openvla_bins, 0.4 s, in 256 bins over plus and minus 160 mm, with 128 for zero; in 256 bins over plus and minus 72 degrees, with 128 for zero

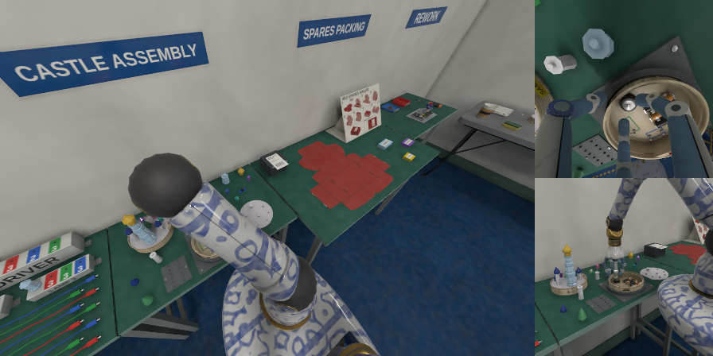R -276 204 754, -1 68 73, 88 36 -32, 45, tips 0 -36 147, 24 13 147, -25 14 147. Base. Camera 739, 0 -68 -73

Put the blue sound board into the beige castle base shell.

145 83 122 128 85 82 41 128 133 126 119 123 125 137 123 125 128 128 128
